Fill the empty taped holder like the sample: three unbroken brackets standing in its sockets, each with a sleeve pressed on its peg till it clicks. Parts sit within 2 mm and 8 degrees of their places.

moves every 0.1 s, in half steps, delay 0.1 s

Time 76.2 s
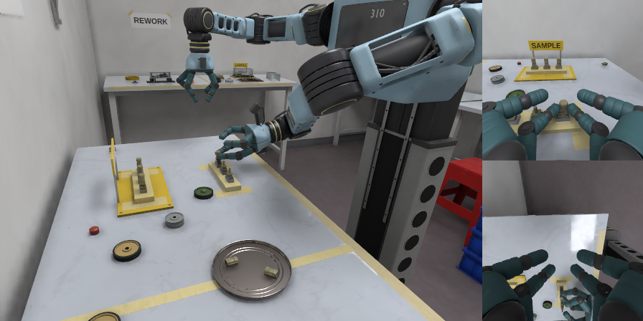C523 R470547485500600500594500535034t519475610i519525610m481520631r481481631e518496545 L490569431407524472471500596034t519525610i519475609m481489631r481515632e541519380

hold
Lm500498500r500503500
hold
hold
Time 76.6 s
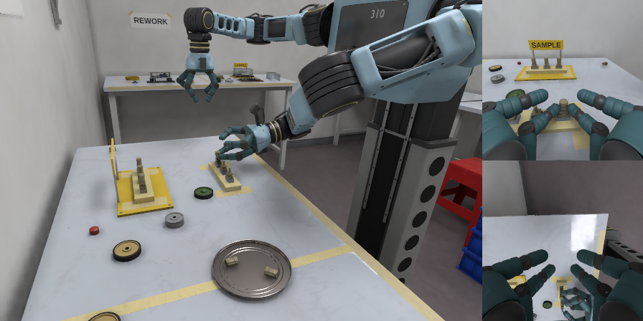C523 R470547485500600500594500535034t519475610i519525610m481520631r481481631e518496544 L490570431407524472471500596034t519525610i519475609m481488631r481516632e541519380

Lm500498500r500503500
L504498499m500498499
Lm500498499r500502499
Lm500497500
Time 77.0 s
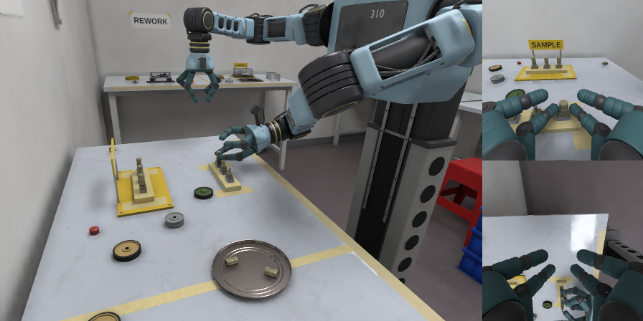C523 R470547485500600500594500535034t519475610i519525610m481520631r481481631e518496545 L490570431407524472471500596034t519525610i519475609m481486631r481519632e541519380

Lm500496500
Lm500496501
Lm500496500
hold
